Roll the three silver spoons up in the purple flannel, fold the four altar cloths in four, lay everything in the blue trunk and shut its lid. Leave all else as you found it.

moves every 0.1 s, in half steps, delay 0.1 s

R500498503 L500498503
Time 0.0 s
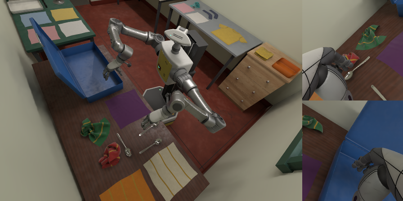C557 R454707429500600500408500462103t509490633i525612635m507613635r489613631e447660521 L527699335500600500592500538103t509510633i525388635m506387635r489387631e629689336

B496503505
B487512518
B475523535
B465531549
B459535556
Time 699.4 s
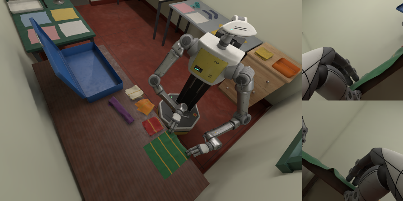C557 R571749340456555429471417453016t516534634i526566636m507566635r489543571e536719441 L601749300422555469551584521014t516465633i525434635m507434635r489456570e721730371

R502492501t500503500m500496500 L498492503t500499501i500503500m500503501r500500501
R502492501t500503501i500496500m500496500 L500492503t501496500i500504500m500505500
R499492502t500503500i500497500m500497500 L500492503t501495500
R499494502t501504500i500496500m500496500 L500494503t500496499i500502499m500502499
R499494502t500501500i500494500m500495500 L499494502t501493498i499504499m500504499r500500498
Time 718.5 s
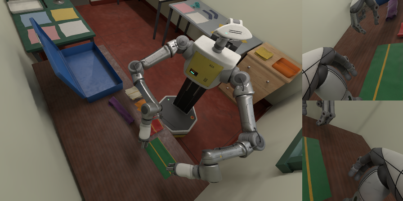C557 R519722311499599489490489401047t513519634i526583636m507583635r489543572e496678428 L566720273490599501598510482045t514480634i526419635m507418635r489456571e672677306

R512496507503480500500 L521496542500532497500
R512498507503480500500 L521498542500532497500
R515498507503478500500 L521500545500534497500
R518498504503476500500 L521500547501534496500e496494499
R519500502503476500500 L524502550501536496500e498492499
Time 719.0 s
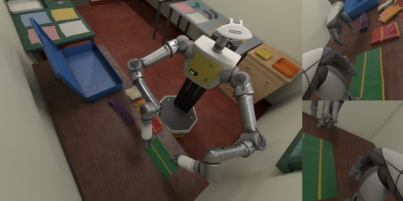C557 R523722312501600492510492401047t513519634i526583636m507583635r489543572e495674427 L571721283493600503588508454045t514480634i526419635m507418635r489456571e674676306

R520502503503474500500 L525504553500536497500
R524504501503474500500 L522506553500536497500
R524502499504476501500 L518506552498534496500
R524504496504478501500 L509508550498532496500
R523504493503478500500 L500510548498530496500
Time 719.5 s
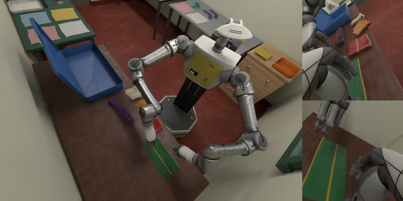C557 R529723312501600496532495405047t513519634i526583636m507583635r489543572e496670423 L577723296496600503570505429045t514480634i526419635m507418635r489456571e675676306

R527506491503480500500 L488508544500526497500
R530508488502482501500 L477508543498522499500
R533508480502484501500 L464510543497518498500
R538510471502486501500 L453512547497514498500
R540512465503488502500e542496447 L444512548498512499500
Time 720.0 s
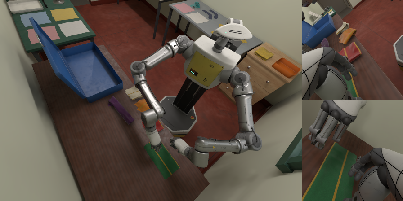C557 R537726307501600498547498412047t513519634i526583636m507583635r489543572e502670414 L569726307499600501555502417045t514480634i526419635m507418635r489456571e665679306

R540512465502490501500e542496449 L443512547498512499500
R527506478 L461506530
R509500495500498500500 L484500513
R500498503
hold
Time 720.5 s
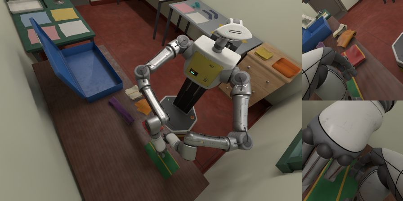C557 R543728301501600500551499414047t513519634i526583636m507583635r489543572e507669408 L561728313500600501551501414045t514480634i526419635m507418635r489456571e656681307

hold
hold
L500500500
R498498503
hold
hold
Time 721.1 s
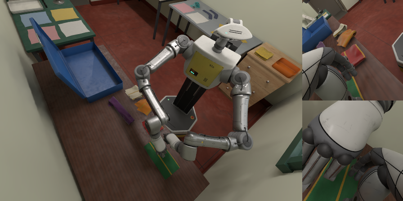C557 R542728301501600499551499414047t513519634i526583636m507583635r489543572e507669408 L561728313499600501551501414045t514480634i526419635m507418635r489456571e656681307

hold
B503498503
B512494511
B524488522
B533484529
L494504498 B535482530
